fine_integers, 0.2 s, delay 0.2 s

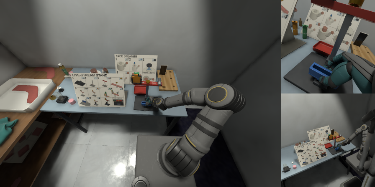R 444 127 875, 1 46 -89, 100 -6 -2, 17, tips 13 23 105, 21 52 106, 6 53 105. Base. Head 2 52. Camera 15 162 1543, 62 2 -78, 4 -100 0
44429,12695,87484,-20200,-18854,-4747,1713,1314,2288,10472,2070,5230,10560,552,5292,10493,0,0,0,394,8999

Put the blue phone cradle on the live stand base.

44598,12639,86550,-20030,-19068,-4799,223,1527,3803,10065,1914,4382,10290,452,4651,10233,-18,-2,-1,370,8970
